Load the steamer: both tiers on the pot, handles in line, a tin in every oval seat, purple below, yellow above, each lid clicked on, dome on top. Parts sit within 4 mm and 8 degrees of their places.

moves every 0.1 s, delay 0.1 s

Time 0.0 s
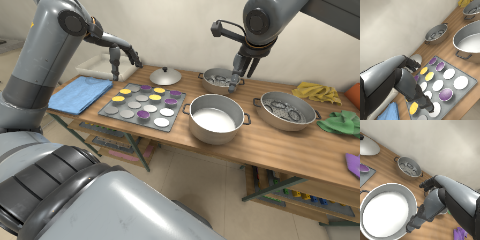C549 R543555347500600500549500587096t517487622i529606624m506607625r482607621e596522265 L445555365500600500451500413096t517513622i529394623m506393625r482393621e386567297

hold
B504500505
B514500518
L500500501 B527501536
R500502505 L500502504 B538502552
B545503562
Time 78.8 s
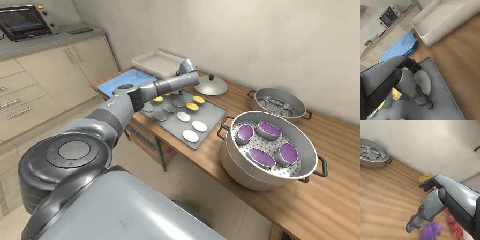C549 R635549257500600500581500558096t517487622i529606623m506607625r482607621e585520161 L486621425498600501584502445091t517507623i529399625m506399624r487460566e450569340

Lt500492500i499508500m500509500
Lt500487500i499511500m500512500
Lt500490501i499508500m500507501
Lt501493501i500499500m500501500
Lt501491501i500501500m500502500r500500498
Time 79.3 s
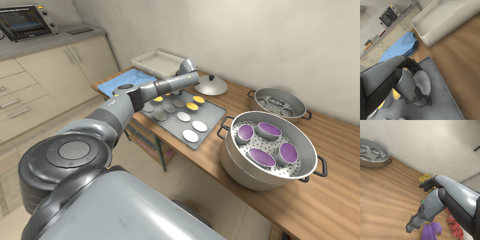C549 R635549257500600500581500558096t517487622i529606623m506607625r482607621e585520161 L486621425498600502584502445079t516502623i528407625m506406625r487460566e450569340

Lt501489501i500503500m500503500r500500497
Lt501488501i500505500m500505500
Li500505501m500506500r500500497
Lt501488501r500500497
hold
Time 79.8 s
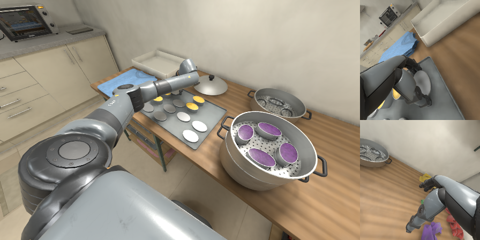C549 R634549257500600500581500558096t517487622i529606623m506607625r482607621e585520161 L486621425499600501584502445079t516502623i528407625m506406624r487460563e450569340

L498501501r500500497
L498492501
L499481499
L503470495500502500500i500505500r500499498
L508465488500505500500
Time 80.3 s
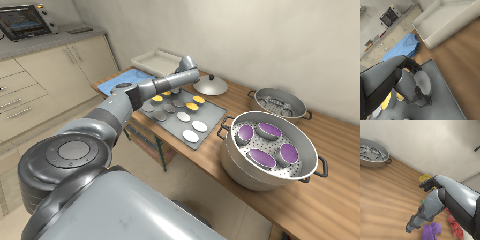C549 R635549257500600499581500558096t517487622i529606623m506607625r482607621e585520160 L486616425498600501583502445078t516501623i528407625m506406624r487460559e449568340

L515468477500510500500
L522477466500515501500r500499499e476494498
L525482460500517501500
L527484457499518500500
L528484457499519500500
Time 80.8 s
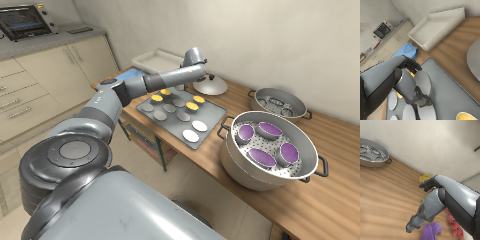C549 R635548257500600500581500558096t517487622i529606623m506607625r482607621e586520161 L498600407499600503565503424078t516501623i528407625m506406624r487458557e437564339

L528485457499519500500
L528484457499518500500e494496499
L528484456499518500500
L528484457499519500500e500490502
L529484457499519500500e501477504
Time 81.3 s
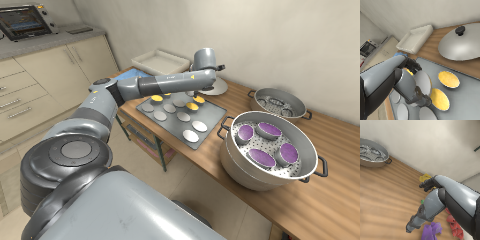C549 R635548257500600500581500558096t517487622i529606623m506607625r482607621e585520160 L511592386499600503539503408078t516501623i528407625m506406624r487458557e434563339

L528484457499519500500e503476504
L528484457499519500500e507477504
L528485457499518500500e510480504
L528484457500518500500e514486504
L528485457500519500500e514487503
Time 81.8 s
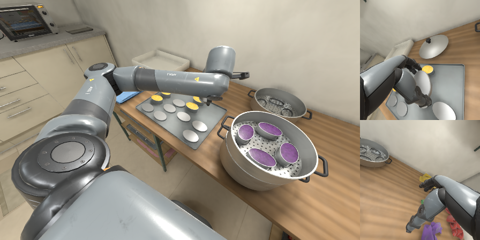C549 R635548257500600500582500558096t517487622i529606623m506607625r482607621e586520161 L528582360500600503501503400078t516501623i528407625m506406624r487458557e438550341

L528486457499519500500e516484503
L528487457499519500500e519487503
L528489457499519500500e523493502
L528491458499518500500
L528493458500518500500
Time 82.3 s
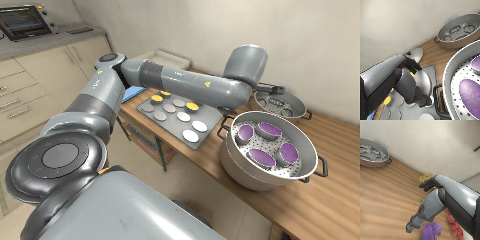C549 R635548257500600500581500558096t517487622i529606623m506607625r482607621e585520161 L544576337501600503466503406078t516501623i528407625m506406624r487458557e450545343

L527496459500518500500
L524498462499517500500
L519499470499513499500
L513500480500509499500
L506500490
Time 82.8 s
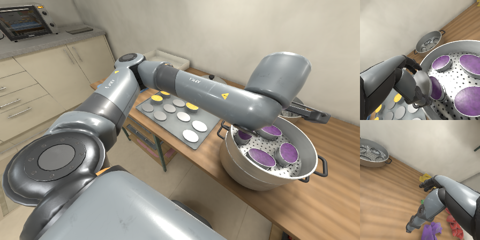C549 R634548257500600500581500558096t517487622i529606623m506607625r482607621e585520161 L555575319501600502443503418078t516501623i528407625m506406624r487458557e461545342

hold
hold
L500500501
L500501500
L501507500
L501513500500498500500
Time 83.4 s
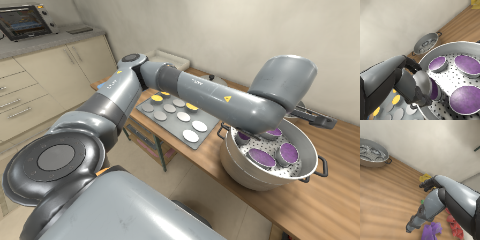C549 R635548257500600500581500558096t517487622i529606623m506607625r482607621e585520161 L556576318502600502441503419078t516501623i528407625m506406624r487458557e463546342

L501517500e501505500
L501519499500498500500e501503500
L500517499t500488501r500499499e501506500
L500514500500499500500e501506500
L500510500e500504500
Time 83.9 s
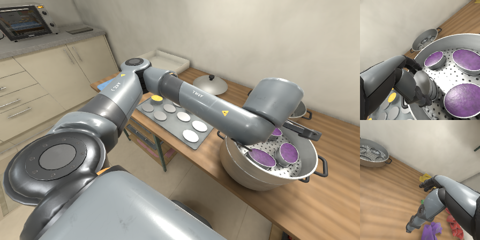C549 R635548257500600500582500558096t517487622i529606623m506607625r482607621e585520160 L557584317501600502444503417078t516501623i528407625m506406624r486458557e463548342

L500507500t500491501i500504501m500504500
L500504500t500497500i500501500m500502500
Lt500501500i500499500m500499500
Lt500502500i500499500m500499500
Lt500502500i500498500m500498500
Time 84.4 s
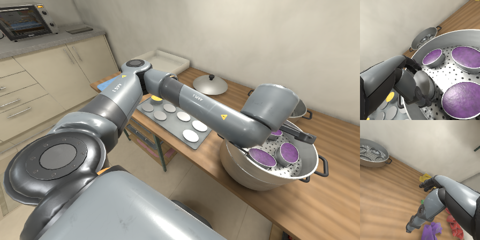C549 R635548257500600500581500558096t517487622i529606623m506607625r482607621e586520161 L557587318502600502444503417080t516503623i528406625m506405624r486457556e463549342

Lt501502500i500498500m500497500
Lt501503500i500496500m500496500r500501502
Lr500501505
Lr500501505
Lt500500501i500499500r500501505
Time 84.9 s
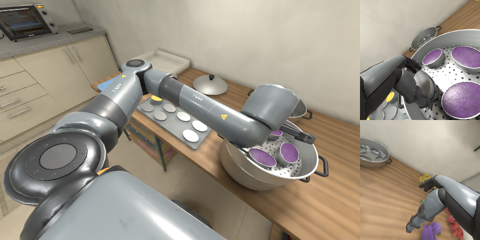C549 R635548257500600500581500558096t517487622i529606623m506607625r482607621e586520161 L557587318501600502444503417089t516507623i528401625m506401624r487458560e463549342

Lr500501505
Lr500501505
hold
hold
L499494500r500500501
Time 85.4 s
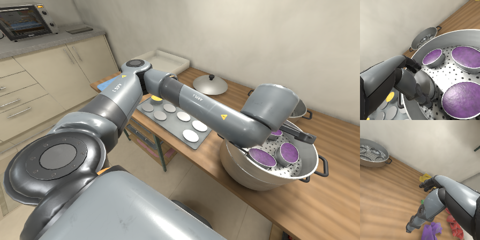C549 R635548257500600500581500558096t517487622i529606623m506607625r482607621e585520161 L557587318501600502444503417089t516506624i528401625m506401624r487460566e463549342

L499489500t500498500i500503500m500503500
L500489500t500493500i499508500m500509500
L501492501t500489500i499511500m500512500
L500495501t500490500i499511500m500512500
L500496501t500491499i499511500m500512500
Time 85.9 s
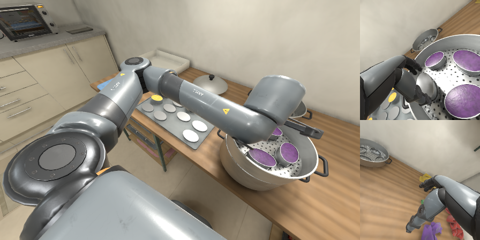C549 R635548257500600500581500558096t517487622i529606623m506607625r482607621e585520161 L557582318501600502444503417071t517498624i527410625m506411624r487460567e463548342

L500497501499500500500t500491500i500504500m500505500
Lt500492500i500504500m500505500
Lt500496500i500503500
L499501500t500497500
L499502500i500501500m500502500
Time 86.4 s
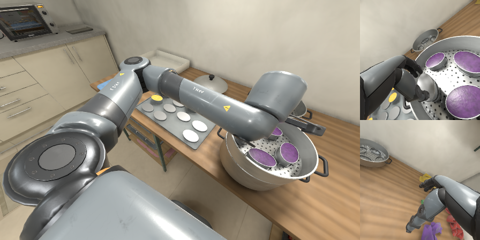C549 R635548257500600500581500558096t517487622i529606623m506607625r482607621e585520161 L557582318501600501444502417051t517487624i527419625m506420625r487460567e463547342

L500502500t500494499i500503499m500504499r500500498
L500503500t500500499i500501500m500501500r500501500
L500503500t500501500m500499500r500500501
L500504500r500500501
L500505500499500501500
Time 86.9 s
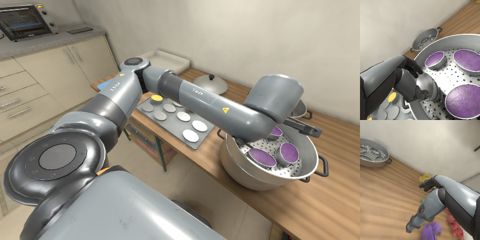C549 R635548257500600500581500558096t517487622i529606623m506607625r482607621e585520161 L557583318501600501444502417048t517486623i526421625m506421624r487460567e463548342

L500507500
L500509500
L500511500
L500514500499500501500
L500516501t501499500
